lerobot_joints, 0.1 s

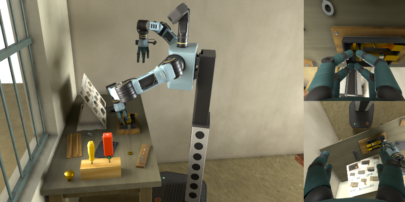R joints 123 47 -88 124 123 -98 -10, 324 -128 423, 0 0 -100, 0 100 0, 112, tips 19 -66 131, 19 66 131, -19 66 131, -19 -66 131. L joints 67 42 -94 99 -92 77 -14, 378 137 82, -29 -11 -95, 35 -94 1, 4, tips 19 11 130, 19 -10 130, -19 -6 130, -19 6 130. Torso joints 805. Base. Camera -80 1470 830, 19 -90 -40, -98 -22 2
{"right_j1.pos": 122.7, "right_j2.pos": 47.1, "right_j3.pos": -88.4, "right_j4.pos": 124.0, "right_j5.pos": 122.9, "right_j6.pos": -98.1, "right_j7.pos": -10.4, "right_grip.pos": 100, "right_thumb_x.pos": 18.6, "right_thumb_y.pos": -65.8, "right_thumb_z.pos": 131.2, "right_index_x.pos": 18.6, "right_index_y.pos": 65.7, "right_index_z.pos": 131.2, "right_middle_x.pos": -18.6, "right_middle_y.pos": 65.7, "right_middle_z.pos": 131.2, "right_ring_x.pos": -18.6, "right_ring_y.pos": -65.7, "right_ring_z.pos": 131.2, "left_j1.pos": 66.8, "left_j2.pos": 42.4, "left_j3.pos": -93.7, "left_j4.pos": 99.3, "left_j5.pos": -92.5, "left_j6.pos": 77.5, "left_j7.pos": -14.0, "left_grip.pos": 4, "left_thumb_x.pos": 18.6, "left_thumb_y.pos": 10.6, "left_thumb_z.pos": 129.9, "left_index_x.pos": 18.6, "left_index_y.pos": -9.9, "left_index_z.pos": 129.8, "left_middle_x.pos": -18.6, "left_middle_y.pos": -5.9, "left_middle_z.pos": 130.4, "left_ring_x.pos": -18.6, "left_ring_y.pos": 5.6, "left_ring_z.pos": 130.3, "t1.pos": 805.0, "forward.pos": 0.0, "left.pos": 0.0, "turn_left.pos": 0.0}

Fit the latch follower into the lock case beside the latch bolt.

{"right_j1.pos": 122.7, "right_j2.pos": 47.1, "right_j3.pos": -88.4, "right_j4.pos": 124.0, "right_j5.pos": 122.9, "right_j6.pos": -98.1, "right_j7.pos": -10.4, "right_grip.pos": 100, "right_thumb_x.pos": 18.6, "right_thumb_y.pos": -65.8, "right_thumb_z.pos": 131.2, "right_index_x.pos": 18.6, "right_index_y.pos": 65.7, "right_index_z.pos": 131.2, "right_middle_x.pos": -18.6, "right_middle_y.pos": 65.7, "right_middle_z.pos": 131.2, "right_ring_x.pos": -18.6, "right_ring_y.pos": -65.7, "right_ring_z.pos": 131.2, "left_j1.pos": 66.9, "left_j2.pos": 42.6, "left_j3.pos": -93.9, "left_j4.pos": 100.1, "left_j5.pos": -93.3, "left_j6.pos": 77.2, "left_j7.pos": -13.2, "left_grip.pos": 0, "left_thumb_x.pos": 18.7, "left_thumb_y.pos": 5.5, "left_thumb_z.pos": 127.7, "left_index_x.pos": 18.6, "left_index_y.pos": -1.8, "left_index_z.pos": 126.9, "left_middle_x.pos": -18.6, "left_middle_y.pos": 3.7, "left_middle_z.pos": 126.1, "left_ring_x.pos": -18.6, "left_ring_y.pos": -4.0, "left_ring_z.pos": 125.9, "t1.pos": 805.0, "forward.pos": 0.0, "left.pos": 0.0, "turn_left.pos": 0.0}
